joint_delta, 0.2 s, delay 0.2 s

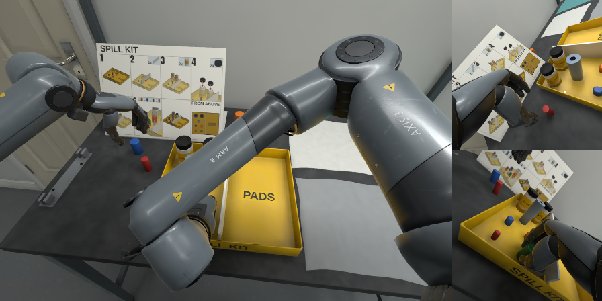R joints 97 33 -94 126 -125 98 -49, 369 2 36, 11 -5 -99, 95 -27 12, 16, tips 16 33 123, 25 64 124, 6 67 125, -14 59 121. L joints 49 61 -36 111 78 -69 3, 594 141 146, 0 0 -100, -65 76 0, 47, tips 17 -15 123, 26 -78 125, 6 -78 124, -15 -79 121. Torso joints 613. Base. Head -11 46. Camera 129 -16 519, 68 -14 -72, -20 -98 0

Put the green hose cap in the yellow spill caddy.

R493494489494488495504485t504522492i499486495m500490496r500501500 L501498499496500500498501t500500500i500500500m500501500r500500500
